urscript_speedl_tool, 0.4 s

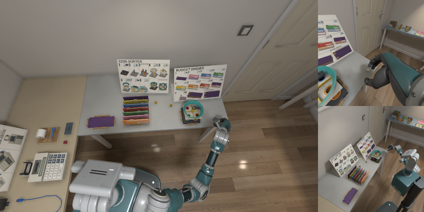R 428 983 375, -12 86 50, 92 -10 39, 36, tips 15 21 125, 23 72 125, 6 73 126, -10 40 66, -21 39 59. Base. Camera 1151, 1 89 45, 100 -1 0

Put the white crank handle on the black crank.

speedl(in_tool([-0.057, 0.047, 0.040, -0.33, 0.22, 0.54]), a=5)
rq_move(160)
set_thumb([0.000, 0.000, 0.000])
set_index([0.000, 0.000, 0.000])
set_middle([0.000, 0.000, 0.000])
set_ring([0.000, 0.000, 0.000])
set_little([0.000, 0.000, 0.000])
set_base([0.000, 0.000, 0.000])
